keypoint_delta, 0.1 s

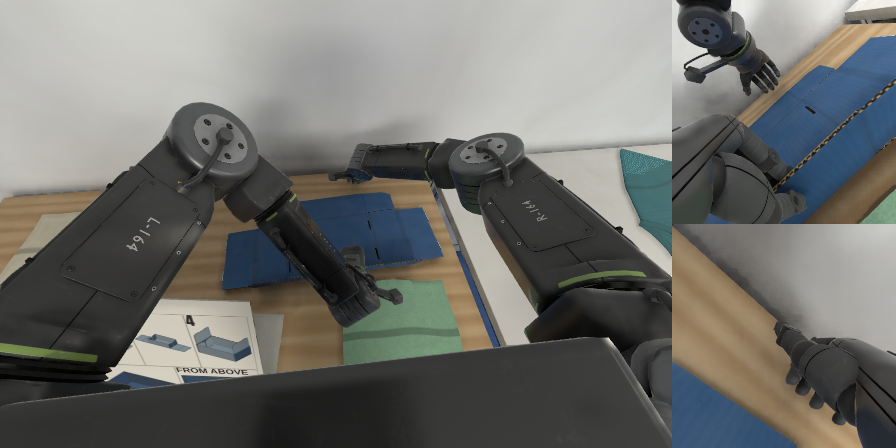R 51 627 526, 1 99 -14, -7 14 99, 0, tips 54 80 67, 19 68 88, 4 71 93, -11 66 89, -27 57 76. L 49 574 241, 7 99 14, 3 14 -99, 0, tips 13 -31 104, 19 -42 106, 4 -42 104, -11 -39 102, -24 -40 92. Base. Head -6 57. Camera 648, 0 84 54, 100 0 0

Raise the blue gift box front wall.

R500506500501500500501500500t500500500i500500500m500500500r500500500l500501500 L495491500510500500510500500t501476488i497512495m500503499r502506497l500500500 B500500500
